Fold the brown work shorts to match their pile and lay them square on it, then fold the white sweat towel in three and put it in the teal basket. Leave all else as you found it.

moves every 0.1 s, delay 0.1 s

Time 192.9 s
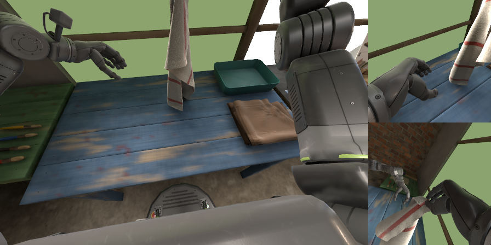C556 R505508370448585493415449514000t518546622i520560626m504554624r488551621l472553609e566531318 L446571352549587507498509400051t515486624i521420625m504420626r488419622l472418609e378560265 E492552

hold
hold
hold
hold
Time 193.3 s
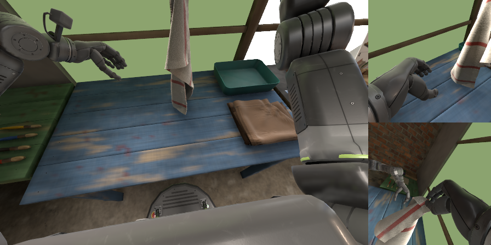C556 R505508370448585493415449514000t518546622i520560626m504554624r488551621l472553609e566531318 L446571352549587507498509400051t515486624i521420625m504420626r488419622l472418609e378560265 E492552

hold
hold
hold
hold
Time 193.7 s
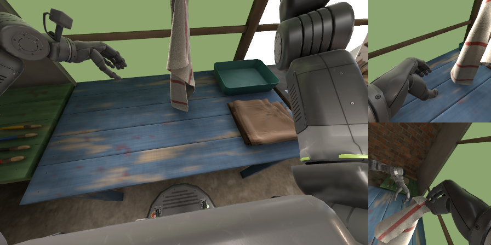C556 R505508370448585493415449514000t518546622i520560626m504554624r488551621l472553609e566531318 L446571352549587507498509400051t515486624i521420625m504420626r488419622l472418609e378560265 E492552

hold
hold
hold
hold
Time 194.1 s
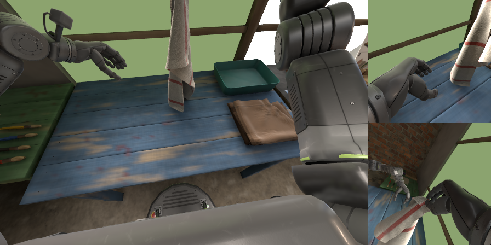C556 R505508370448585493415449514000t518546622i520560626m504554624r488551621l472553609e566531318 L447571352549587507498509400051t515486624i521420625m504420626r488419622l472418609e378560265 E492552

hold
hold
hold
hold
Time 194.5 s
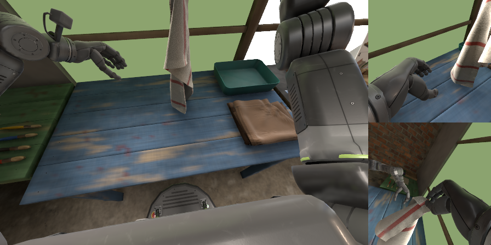C556 R505508370448585493415449514000t518546622i520560626m504554624r488551621l472553609e566531318 L446571352549587507498509400051t515486624i521420625m504420626r488419622l472418609e378560265 E492552

hold
hold
hold
hold
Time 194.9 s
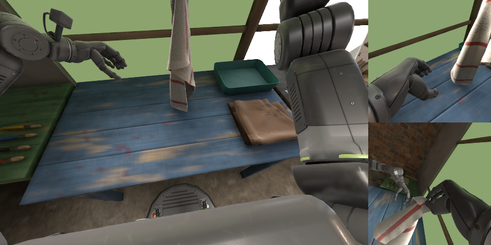C556 R505508370448585493415449514000t518546622i520560626m504554624r488551621l472553609e566531318 L446571352549587507498509400051t515486624i521420625m504420626r488419622l472418609e378560265 E492552

hold
hold
hold
hold
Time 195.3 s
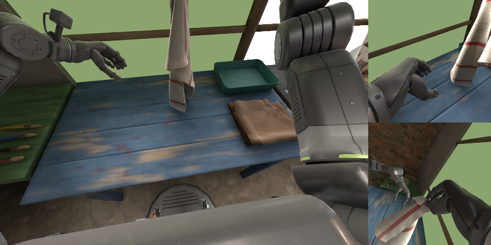C556 R505508370448585493415449514000t518546622i520560626m504554624r488551621l472553609e566531318 L446571352549587507498509400051t515486624i521420625m504420626r488419622l472418609e378560265 E492552

hold
hold
hold
hold
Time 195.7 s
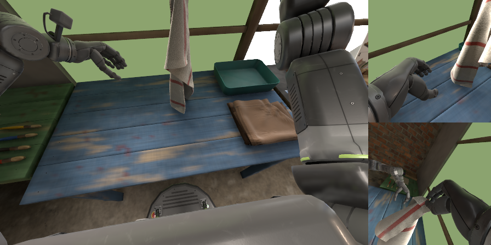C556 R505508370448585493415449514000t518546622i520560626m504554624r488551621l472553609e566531318 L446571352549587507498509400051t515486624i521420625m504420626r488419622l472418609e378560265 E492552

hold
hold
hold
hold
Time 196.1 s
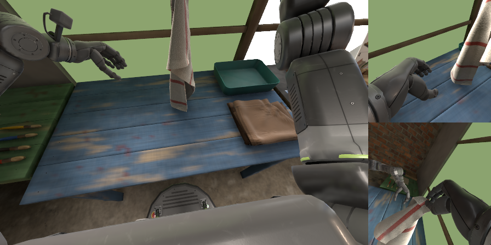C556 R505508370448585493415449514000t518546622i520560626m504554624r488551621l472553609e566531318 L446571352549587507498509400051t515486624i521420625m504420626r488419622l472418609e378560265 E492552

hold
hold
hold
hold
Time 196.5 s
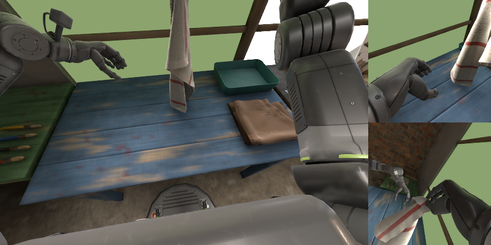C556 R505508370448585493415449514000t518546622i520560626m504554624r488551621l472553609e566531318 L446571352549587507498509400051t515486624i521420625m504420626r488419622l472418609e378560265 E492552

hold
hold
hold
hold
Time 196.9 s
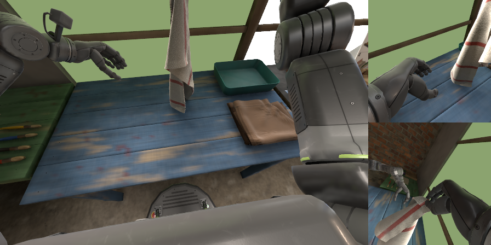C556 R505508370448585493415449514000t518546622i520560626m504554624r488551621l472553609e566531318 L446571352549587507498509400051t515486624i521420625m504420626r488419622l472418609e378560265 E492552

hold
hold
hold
hold
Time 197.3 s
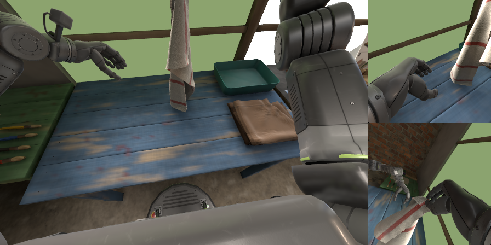C556 R505508370448585493415449514000t518546622i520560626m504554624r488551621l472553609e566531318 L446571352549587507498509400051t515486624i521420625m504420626r488419622l472418609e378560265 E492552

hold
hold
hold
hold
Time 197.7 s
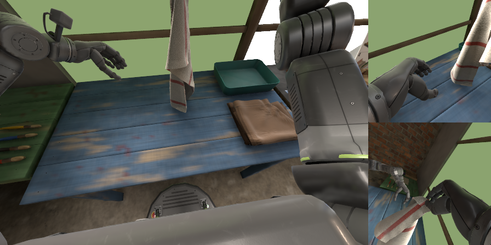C556 R505508370448585493415449514000t518546622i520560626m504554624r488551621l472553609e566531318 L446571352549587507498509400051t515486624i521420625m504420626r488419622l472418609e378560265 E492552

hold
hold
hold
R497499498500502500500 L499500498499499501500
R493499496500505500500 L497502498
